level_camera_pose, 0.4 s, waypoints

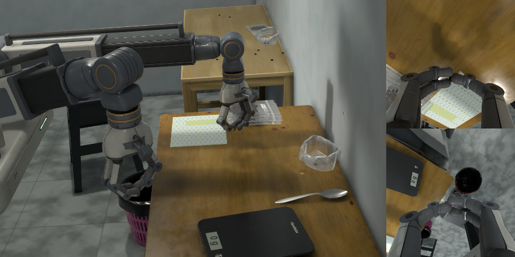R -148 574 925, 0 100 1, -82 1 -57, 0, tips 0 -6 129, 12 3 130, -12 4 130. L 70 725 1473, 0 100 0, -78 0 -62, 0, tips 0 10 129, 12 -4 130, -12 -6 131. Camera 766, -3 44 90, 100 7 0
R463643481500600501418501443000t500500500i500500500m500500500 L518681618500600500422500438000t500500500i500500500m500500500

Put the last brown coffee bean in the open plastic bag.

Rt500501499i500499499 L526669612506600495427501432000t500498500i500500499m500502498
